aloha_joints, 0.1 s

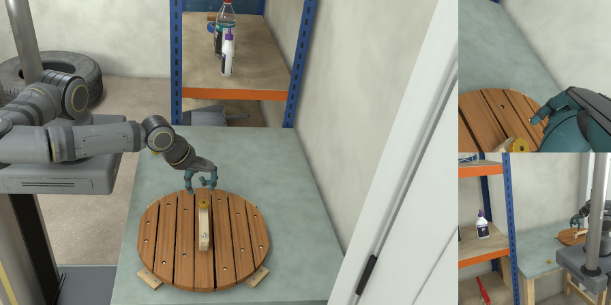R joints 110 84 89 132 89 -48 -172, 404 -130 112, 1 0 -100, 96 28 0, 26, tips 12 12 104, 13 65 105, 5 37 62. Torso joints 573. Base. Camera 379 -878 759, 9 81 -58, 100 -6 7
[1.913, 1.457, 1.557, 2.304, 1.555, -0.841, -3.001, 0.33, 0.012, 0.012, 0.104, 0.013, 0.065, 0.105, 0.005, 0.037, 0.062, 0.573, 0.000, 0.000, 0.000]

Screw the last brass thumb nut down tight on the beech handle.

[1.901, 1.456, 1.552, 2.302, 1.542, -0.835, -2.997, 0.33, 0.012, 0.012, 0.104, 0.013, 0.065, 0.105, 0.005, 0.037, 0.062, 0.573, 0.000, 0.000, 0.000]
